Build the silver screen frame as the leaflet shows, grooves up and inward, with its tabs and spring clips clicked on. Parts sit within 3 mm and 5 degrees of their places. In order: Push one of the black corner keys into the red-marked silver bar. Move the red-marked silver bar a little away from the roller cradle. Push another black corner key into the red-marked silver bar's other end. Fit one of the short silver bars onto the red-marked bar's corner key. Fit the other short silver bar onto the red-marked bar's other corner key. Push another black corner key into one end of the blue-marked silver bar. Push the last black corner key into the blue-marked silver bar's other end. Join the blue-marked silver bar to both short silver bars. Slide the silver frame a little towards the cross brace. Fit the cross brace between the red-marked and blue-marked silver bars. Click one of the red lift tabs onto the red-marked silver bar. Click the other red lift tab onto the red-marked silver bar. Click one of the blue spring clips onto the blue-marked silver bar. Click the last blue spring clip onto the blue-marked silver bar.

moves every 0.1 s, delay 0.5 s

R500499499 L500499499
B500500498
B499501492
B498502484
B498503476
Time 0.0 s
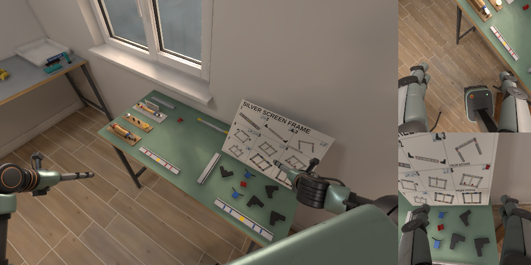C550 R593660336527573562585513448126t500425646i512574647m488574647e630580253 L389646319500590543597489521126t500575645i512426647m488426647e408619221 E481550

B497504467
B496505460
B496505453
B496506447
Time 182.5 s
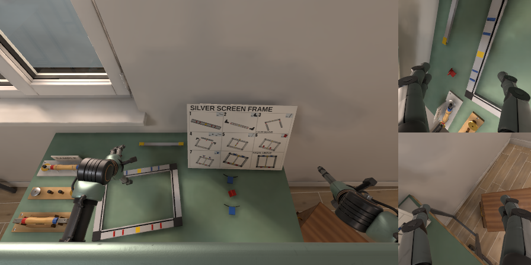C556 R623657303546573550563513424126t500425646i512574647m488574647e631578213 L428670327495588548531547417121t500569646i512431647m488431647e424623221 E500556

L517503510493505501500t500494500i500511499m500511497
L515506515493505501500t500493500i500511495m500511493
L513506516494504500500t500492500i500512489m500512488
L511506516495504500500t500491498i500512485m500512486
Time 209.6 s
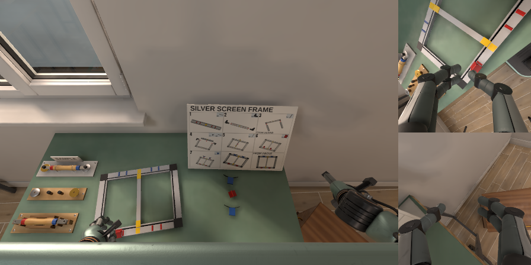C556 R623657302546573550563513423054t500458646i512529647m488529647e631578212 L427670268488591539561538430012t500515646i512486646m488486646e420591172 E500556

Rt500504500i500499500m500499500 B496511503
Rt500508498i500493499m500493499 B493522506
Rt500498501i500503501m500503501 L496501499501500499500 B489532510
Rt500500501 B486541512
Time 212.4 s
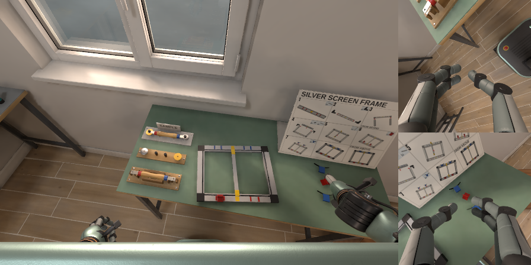C556 R623658302546573550563513423025t500478645i512521646m488521646e630578212 L427670268488591540561538431012t500515646i512486646m488486646e419590172 E500556

R503499516502511510500
R505499524504517515500
R506500530505522519500
R507501530504524520500
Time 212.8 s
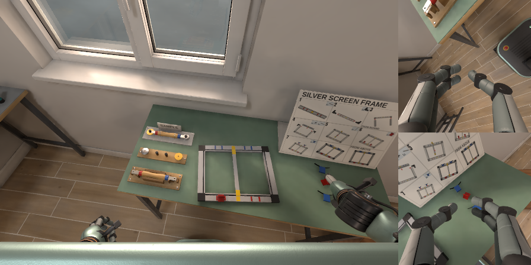C556 R623657302546573550563513423025t500478645i512521646m488521646e631578212 L427670268488591540561538431012t500515646i512486646m488486646e420590172 E500556

R508502527504525520500
R507504522503526519500
R507505519502526518500
R507507516501527517500
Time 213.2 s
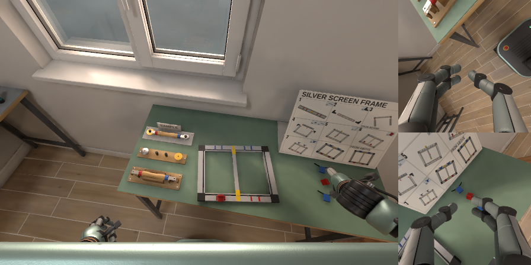C556 R624657308543578546548523416025t500478645i512521646m488521646e631581216 L427670268488591540561538431012t500515646i512486646m488486646e420590172 E500556

R507509511501528516500
R507511508500529516500
R508511505499529515500
R508513502498529513500
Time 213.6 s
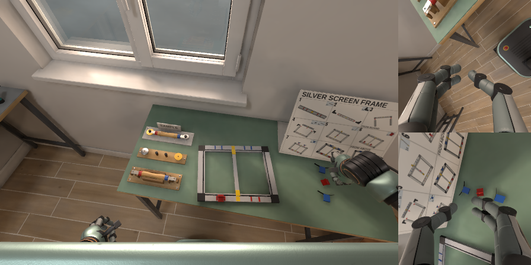C556 R627659320534587536505536407025t500478645i512521646m488521646e628589224 L427670268488591540561538431012t500515646i512486646m488486646e419590172 E500556

R507515498497529512500
R507516494497529512500
R508518491496530511500
R508519488495530510500
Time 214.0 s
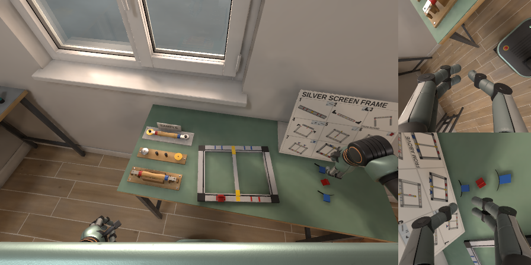C556 R630663325523594524457532416025t500478645i512521646m488521646e623597233 L427670268488591540561538431012t500515646i512486646m488486646e420590172 E500556

R506519487495527508500
R505517487495523506500
R504513490496516504500
R502509494498509502500
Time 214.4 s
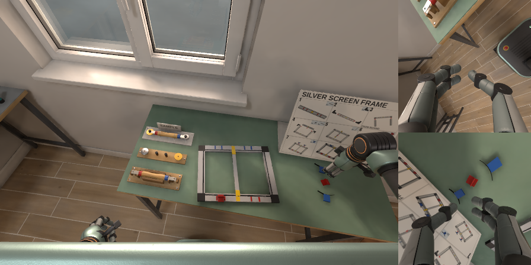C556 R633670324512599513420517442025t500478645i512521646m488521646e620600239 L427670268488591539561538431012t500515646i512486646m488486646e420590172 E500556

R500505498
R499503499
hold
hold
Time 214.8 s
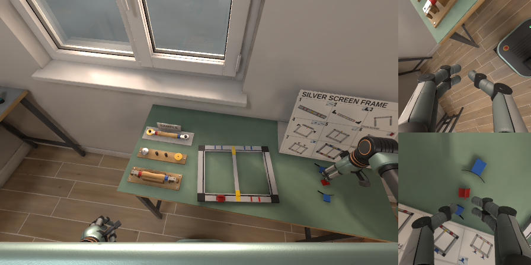C556 R637679318501600501402501481025t500478645i512521646m488521646e618602243 L427670268488591539561538431012t500515646i512486646m488486646e419590172 E500556

R500499500
hold
hold
hold
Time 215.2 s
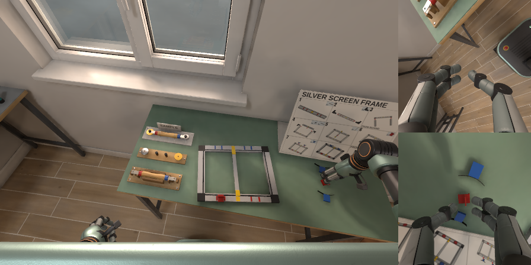C556 R637682318500600500401500486025t500478645i512521646m488521646e617603243 L427670268488591539561538431012t500515646i512486646m488486646e420590172 E500556

hold
hold
R499498499
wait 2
R499499499
hold
Rt500504500i500497500m500497500
R499503500i500496500m500496500
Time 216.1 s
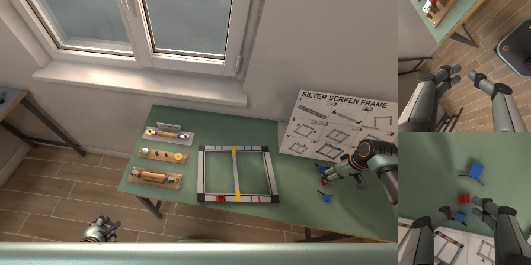C556 R637682318500600500401500486025t500478645i512521646m488521646e617603243 L427670268488591539561538431012t500515646i512486646m488486646e420590172 E500556

R498508500t500504500
R497511500t500504500i500496500m500496500
R498512500t500504500i500496500m500496500
R499512500500500500500t500504500i500496500m500496500
R500509500t500504500i500496500m500496500
R499504500t500504500i500496500m500496500
R499501500500500500500t500504500i500496500m500496500
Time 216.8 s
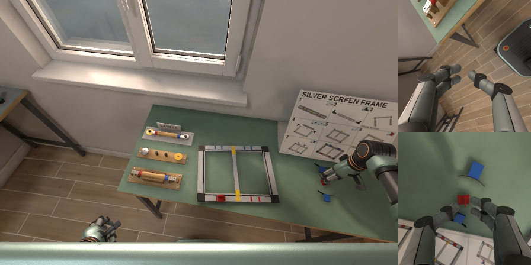C556 R636684318500600500401500486018t500482645i512517646m488517646e615604244 L427670268488591540561538431012t500515646i512486646m488486646e420590172 E500556

Rt500504500i500496500m500496500
Rt500504500i500496500m500496500
Rt500504500i500496500m500496500
Rt500499500i500496500m500496500
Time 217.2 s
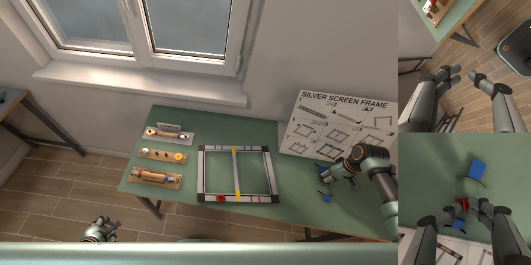C556 R636689318500600500401500486009t500487645i512513646m488513646e613606246 L427670268488591539561538431012t500515646i512486646m488486646e420590172 E500556

R500499499t500504498i500497499m500497499
Rt500512494i500492496m500492496
Rt500520489i500487493m500487493
Rt500520489i500486493m500486493
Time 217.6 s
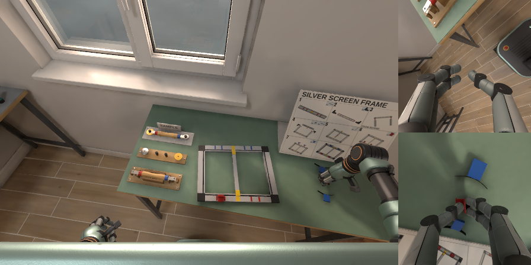C556 R636689318500600500401500486001t500490645i512509646m488509646e613606246 L427670268488591539561538431012t500515646i512486646m488486646e420590172 E500556

R499498500t500520489i500486493
R499492500t500519490m500486493
R497485499502501500500
R487484495508509498500
R474485491515517496500
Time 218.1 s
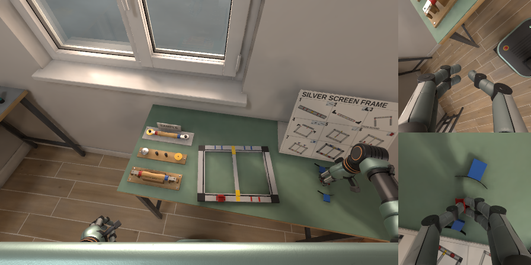C556 R636689318500600500401500486000t500492645i512507646m488507646e613606246 L427670268488591539561538431012t500515646i512486646m488486646e420590172 E500556

R464487489520521497500
R459489489521523499500
R455491488520526502500
R452492489518528505500
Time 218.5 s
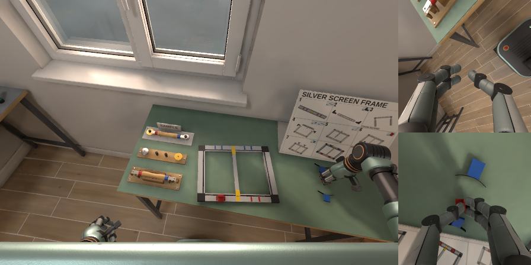C556 R636686318500600501401500486000t500493644i512507646m488507646e615605244 L427670268488591539561538431012t500515646i512486646m488486646e420590172 E500556

R451493490515529508500
R449494489513530510500
R449496489508530512500
R450498490503529514500
